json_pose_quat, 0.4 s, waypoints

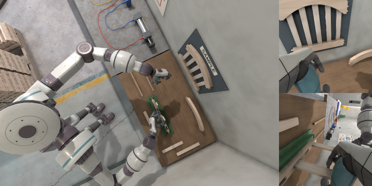R 554 -492 160, 85 -30 -43, 33 94 -1, 23, tips 24 27 133, 25 87 135, 8 54 87. L 776 -290 200, -16 -42 -89, -94 35 0, 24, tips 24 -28 133, 25 -89 135, 9 -55 93. Base. Camera 514 -264 1407, 4 4 -100, 68 -73 0
{"right": {"position": [0.554, -0.492, 0.160], "rotation": [0.525, 0.141, 0.834, -0.093], "gripper": 0.023, "thumb": [0.024, 0.027, 0.133], "index": [0.025, 0.087, 0.135], "middle": [0.008, 0.054, 0.087]}, "left": {"position": [0.776, -0.290, 0.200], "rotation": [0.189, 0.553, -0.801, 0.130], "gripper": 0.024, "thumb": [0.024, -0.028, 0.133], "index": [0.025, -0.089, 0.135], "middle": [0.009, -0.055, 0.093]}, "base": [0.000, 0.000, 0.000]}

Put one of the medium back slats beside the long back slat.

{"right": {"position": [0.544, -0.489, 0.161], "gripper": 0.044, "thumb": [0.022, 0.012, 0.152], "index": [0.021, 0.102, 0.152], "middle": [0.008, 0.055, 0.092]}, "left": {"index": [0.024, -0.089, 0.135]}}
